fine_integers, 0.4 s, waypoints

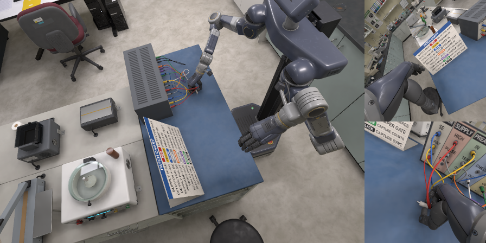R 469 -126 856, -3 26 -97, 99 14 0, 6, tips 17 32 106, 18 61 108, 7 43 74, -10 41 66, -21 39 60. L 376 432 1260, 0 0 -100, -100 0 0, 96, tips 15 12 123, 21 -106 124, 4 -106 125, -13 -107 122, -28 -104 102. Base. Camera 635 669 1994, -1 -47 -88, -96 26 -12
46898,-12560,85562,-19271,-22122,-2550,551,1732,3184,10597,1818,6137,10782,666,4333,7364,-963,4057,6625,-2107,3857,5953,37648,43223,126030,22197,-22202,-7,9600,1503,1203,12307,2109,-10569,12422,400,-10623,12529,-1252,-10690,12155,-2811,-10439,10221,0,0,0

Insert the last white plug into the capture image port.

46919,-12606,85446,-19276,-22117,-2544,82,1732,3384,10597,1817,5539,10782,665,4364,7306,-969,4020,6567,-2078,3858,5953,37667,43216,126038,22201,-22205,-20,9600,1503,1203,12307,2109,-10569,12422,400,-10623,12529,-1251,-10690,12154,-2811,-10439,10221,-4,3,-2
